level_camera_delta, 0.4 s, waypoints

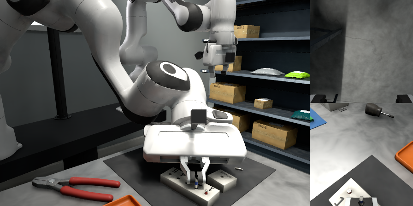R 76 234 352, -4 52 -85, -100 0 4, 4. L 252 104 855, 0 100 0, 68 0 74, 80. Camera 270, 0 26 97, 100 0 0

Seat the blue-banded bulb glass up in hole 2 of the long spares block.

R501504501500500500499 L500500500
